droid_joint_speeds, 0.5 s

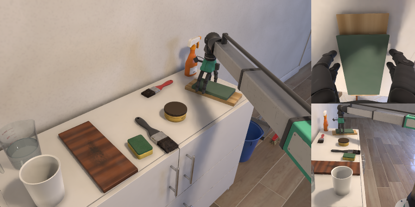R joints 79 267 267 0 -90 45, 249 -994 38, 0 0 -100, -55 -83 0, 126, tips 18 -71 146, 18 71 147, -18 70 147, -18 -71 147. Torso joints 754. Camera 471 187 708, 3 -83 -56, -100 -4 0

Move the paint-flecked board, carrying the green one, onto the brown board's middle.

[0.00, -0.001, -0.001, 0.00, 0.00, 0.00, 0.00, 0.000, 0.000, 0.000, 0.000, 0.000, 0.000, 0.000, 0.000, 0.000, 0.000, 0.000, 0.000, -0.040]
